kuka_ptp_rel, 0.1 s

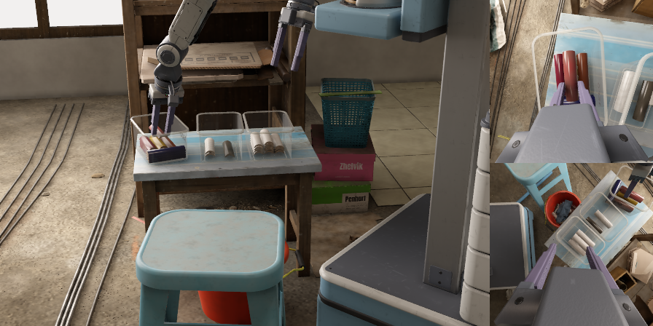R joints -17 47 122 -95 -18 31, 629 -1 592, 5 34 -94, 99 -14 0, 60. L joints 5 90 56 -157 -17 125, 878 209 417, 32 -9 -94, -48 -88 -8, 25. Torso joints 504. Camera -423 1443 1044, 59 -72 -38, -78 -63 -1

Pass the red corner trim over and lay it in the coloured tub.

L: PTP_REL {A1 0.00, A2 0.71, A3 -0.92, A4 -0.23, A5 -0.20, A6 0.24}
L: GRIP(20.7)
